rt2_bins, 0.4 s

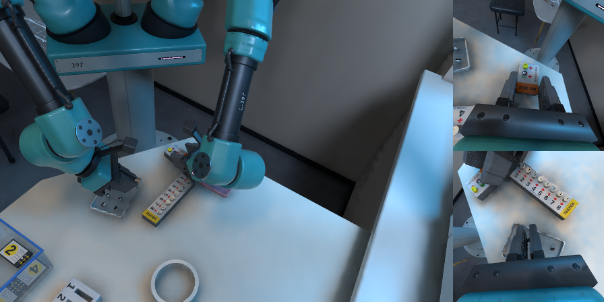R 623 -81 42, 8 63 -77, 100 -6 5, 8. L 566 62 32, -73 -43 -52, -51 86 0, 39. Camera 1083 -89 684, -59 30 -75, 31 94 13

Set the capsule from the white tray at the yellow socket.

0 126 128 161 87 92 205 255 128 128 128 128 128 128 162
